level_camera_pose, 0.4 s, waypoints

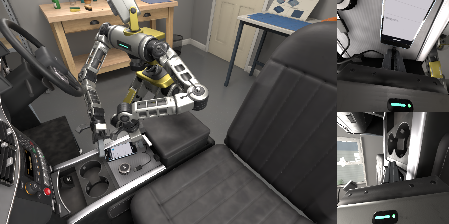R -277 670 501, 29 33 -90, -42 89 19, 0. L -117 674 562, 20 98 8, -38 0 93, 10. Base. Camera 751, 1 65 76, 100 -2 0
R431668375529533410458589519000 L471668391520598508462500593010 B500500500

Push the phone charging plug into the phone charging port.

L468669390520598508462500593000
